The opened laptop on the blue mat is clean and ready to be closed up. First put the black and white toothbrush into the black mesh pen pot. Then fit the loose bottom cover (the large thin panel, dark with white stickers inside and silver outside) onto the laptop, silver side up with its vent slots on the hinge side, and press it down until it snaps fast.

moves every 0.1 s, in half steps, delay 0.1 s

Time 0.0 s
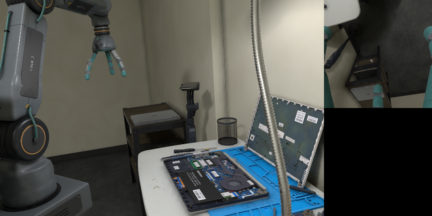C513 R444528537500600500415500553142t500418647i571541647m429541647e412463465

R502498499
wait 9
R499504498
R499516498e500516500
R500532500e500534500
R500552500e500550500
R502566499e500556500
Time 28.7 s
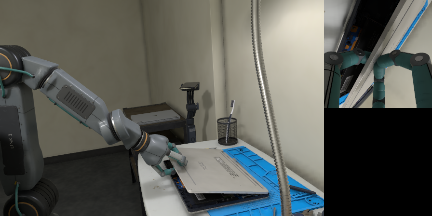C513 R507598456568566532566426512001t500488635i506504632m495505632e403507435

Rt500518485i482489483m517488483
R496506501t500507495i493496495m507495495
R493504500t500499499i501500500m499500500
R482506498t500497499i503502500m497501500
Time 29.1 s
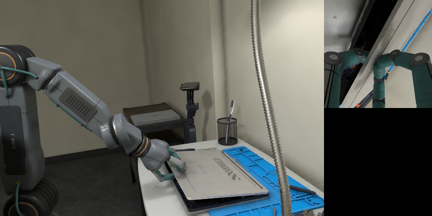C513 R506600456566567532568427512001t500487636i506504632m495505632e404507435

R472506494t500496499i504503500m496502500
R461506492t500486498i513508500m485507500
R458504491t500480495i517509500m478510499
R468488495499502503500t500481494m480509499
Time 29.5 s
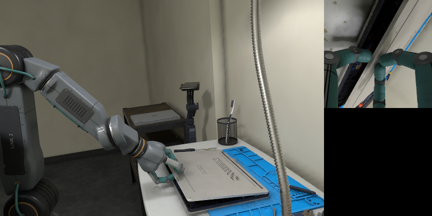C513 R503601456566568532568428513014t500481636i511507632m491508632e402507435

R484474498496500505500t500502498i497497500m502497500
R501470502497500509500t500504500i496498501m503498501
R511474502494500513500t500506501i496498500m503498500
R518480502494502516500t500501500i496497500m505497500
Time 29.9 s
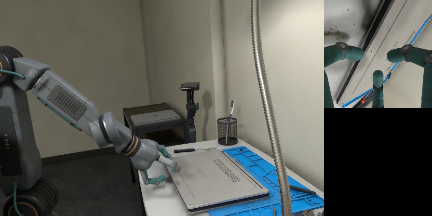C513 R499598455564570531570430513032t500471632i518510633m480512633e396507435

R520484501491502515500t500504500i496497500
R521488503492502517500t500506500m504498500
R524492504490502518500t500506500i495498500m505497500
R527494504491502520500t500505500i495498500m505497500
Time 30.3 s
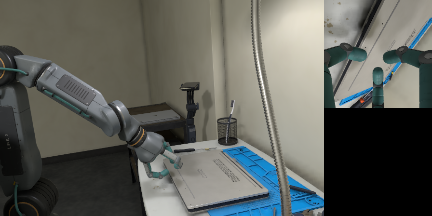C513 R501596455559576528575436515025t500474632i515508633m483510633e398507435

R529494505491502523500t500505500i495498500
R539492505487502528500t500505500i495497500m505497500
R549490509484504534500t500505500i495497500m505497500
R557490511480504539500t500505500i495497500m505497500
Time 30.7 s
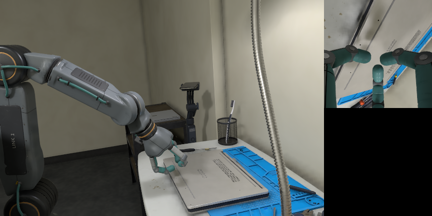C513 R506595456549584524583446517014t500480633i510506633m488507633e405507436

R563490512480504542500t500505500i495497500m505497500
R565492512478504543500t500505500m505497500
R567496511480504542500t500505500m505497499
R566504514480504542500t500505500i498499499
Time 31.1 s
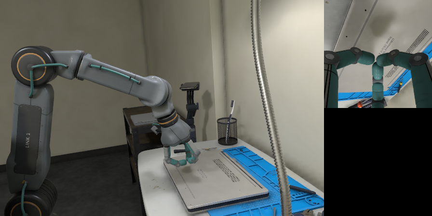C513 R516594458527595513593471521002t500487633i505503634m492504634e427511440

R564508513481504541500t500505500
R555510514484504534500t500505500
R543508510487502528500t500505499
R526506507492502517500t500502499i495498497m505498497
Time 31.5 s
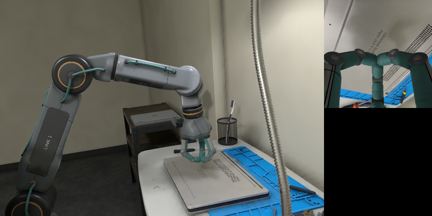C513 R524595459508600504597491521000t500491633i506503635m493503634e443518443

Rt500502498i494497496m506497496
R504500502t500502498
hold
Rm506497496
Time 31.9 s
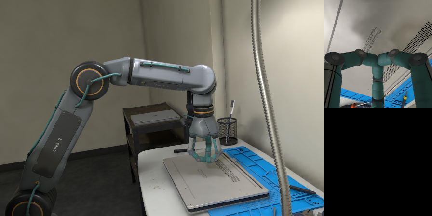C513 R527596460500600500598500520000t500492633i506503635m493503634e450523445

hold
R500510500
R500534500
R500550500
R500554500
R498544501i495498496
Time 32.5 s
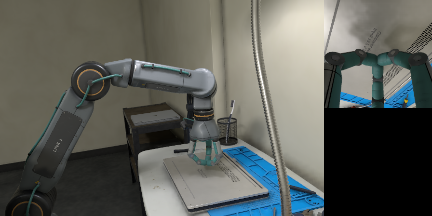C513 R527601460500600500598500520000t500492633i506503635m493503634e451523445

R500536500
R498530501m505497496
R500528500t500502498
R498532501
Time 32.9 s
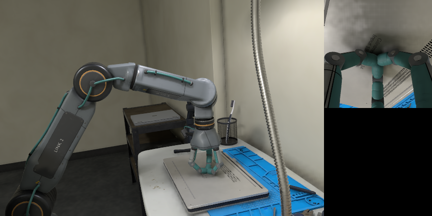C513 R527606460501600500598499520000t500492633i506502633m493503633e452524446

R497538499499500503500t500505497i491496494m509495494
R497540499t500512492i482491486m519490486
Rt500518487i475487476m526486476
Rt500518487i475487476
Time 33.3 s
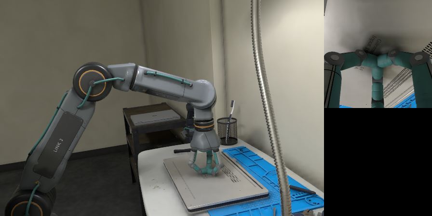C513 R527607460502600500598498520000t500493630i506502631m494503631e452524446

hold
Ri475486477
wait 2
R499510498t500515489i477488480m522487480
R499482498t500506496i488494491m511494491
R493444497t500486501i510507500m489507500
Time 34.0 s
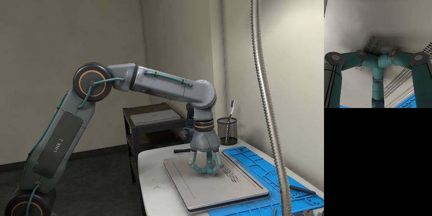C513 R527606460501600500598499520000t500493631i506502631m495503631e452524446

R488406496t500474505i528517509m472517509
R475372495t500468514i533520514m466520514
R464368492t500460515i542524515m458524515
R453372490t500465510i531518508m469517508
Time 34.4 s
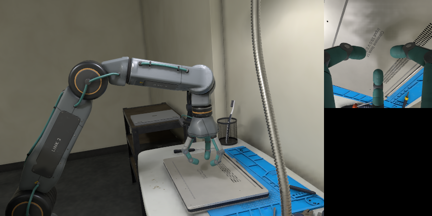C513 R524590459500600500598500520066t500461643i537521644m464521644e447521445

R447390489
R458424491
hold
R490484499t500498500m499501500
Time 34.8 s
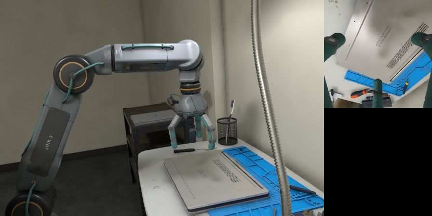C513 R518576458500600500598500520112t500437646i556532647m445532647e440517443

hold
Rt500499500
hold
R500500500
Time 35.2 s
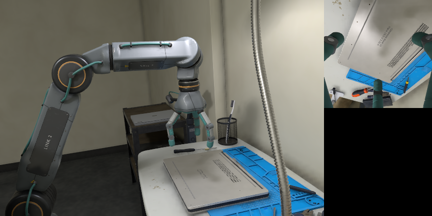C513 R517576458500600500598500520113t500435647i556532647m444532647e440517443

hold
hold
hold
hold
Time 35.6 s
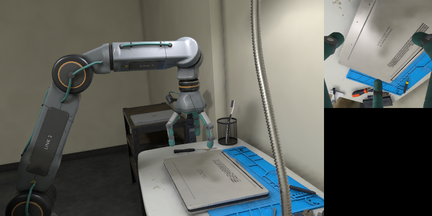C513 R517576458500600500598500520113t500435647i556532647m444532647e440517443

hold
hold
hold
hold
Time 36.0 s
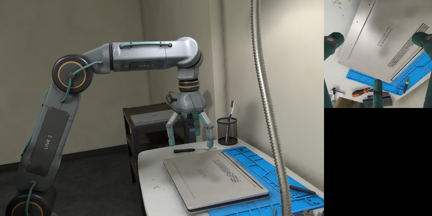C513 R517576458500600500598500520113t500435647i556532647m444532647e440517443

done
